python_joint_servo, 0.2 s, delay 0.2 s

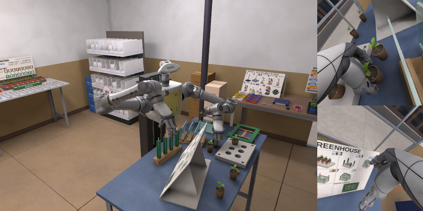R joints 57 103 -27 101 -88 83 -148, 521 -455 322, 0 0 -100, 98 -20 0, 104, tips 9 -10 133, 25 112 135, 6 113 135, -11 113 131. L joints 57 45 -59 133 47 -77 49, 528 22 48, 0 0 -100, -71 71 0, 58, tips 12 -14 134, 26 -87 135, 7 -87 135, -11 -43 71. Torso joints 592. Base. Camera 1210 -1159 851, -68 63 -37, 69 73 -2
right.servo_j([0.993, 1.797, -0.469, 1.765, -1.539, 1.444, -2.589])
right.gripper.move(0.104)
right.move_thumb(0.009, -0.010, 0.133)
right.move_index(0.025, 0.112, 0.135)
right.move_middle(0.006, 0.113, 0.135)
right.move_ring(-0.011, 0.113, 0.131)
left.servo_j([0.994, 0.777, -1.034, 2.324, 0.822, -1.348, 0.854])
left.gripper.move(0.058)
left.move_thumb(0.012, -0.014, 0.134)
left.move_index(0.026, -0.087, 0.135)
left.move_middle(0.007, -0.087, 0.135)
left.move_ring(-0.011, -0.043, 0.071)
torso.move(0.592)
base.move(0.000, 0.000, 0.000)

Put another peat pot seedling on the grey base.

right.move_middle(0.007, 0.113, 0.135)
left.servo_j([0.986, 0.776, -1.039, 2.323, 0.808, -1.343, 0.852])
left.gripper.move(0.049)
left.move_thumb(0.013, -0.019, 0.134)
left.move_index(0.026, -0.082, 0.135)
left.move_middle(0.007, -0.082, 0.135)
